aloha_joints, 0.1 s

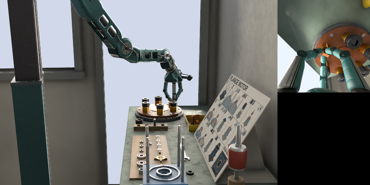R joints -26 33 52 -9 -46 -166, 570 228 74, 0 0 -100, -96 -27 0, 12, tips 0 -14 152, 13 7 153, -13 7 153. Torso joints 777. Camera -9 -1375 505, 23 95 -23, 97 -24 -2
[-0.457, 0.571, 0.908, -0.158, -0.797, -2.890, 0.08, 0.000, -0.014, 0.152, 0.013, 0.007, 0.153, -0.013, 0.007, 0.153, 0.777]

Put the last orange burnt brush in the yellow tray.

[-0.456, 0.571, 0.906, -0.158, -0.794, -2.890, 0.00, 0.000, -0.002, 0.146, -0.002, -0.001, 0.144, 0.001, -0.001, 0.144, 0.777]
